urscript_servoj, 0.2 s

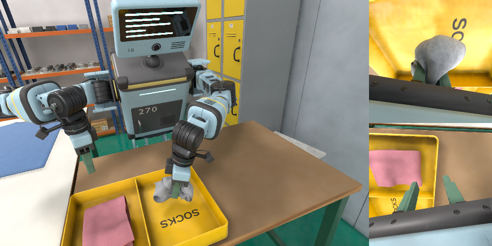R joints 139 59 -96 109 102 -96 125, 481 -309 964, 0 0 -100, -97 -26 0, 50. L joints 122 -3 -96 51 -73 78 -57, 595 -72 860, -8 -24 -97, 95 -32 0, 16. Torso joints 347. Base. Camera 1073 -184 1333, -86 29 -43, 35 94 -6
servoj([2.4256, 1.0332, -1.6762, 1.9023, 1.7717, -1.6744, 2.1775]) # right
rq_move(140) # right
servoj([2.1317, -0.0459, -1.6751, 0.8917, -1.2775, 1.3552, -0.9907]) # left
rq_move(218) # left
set_torso([0.347])
set_base([0.000, 0.000, 0.0000])

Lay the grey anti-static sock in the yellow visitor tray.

servoj([2.4258, 1.0341, -1.6759, 1.9031, 1.7720, -1.6741, 2.1775]) # right
servoj([2.0876, -0.0465, -1.6924, 0.8860, -1.3012, 1.3154, -1.0033]) # left
rq_move(235) # left
set_base([0.000, 0.000, -0.0001])
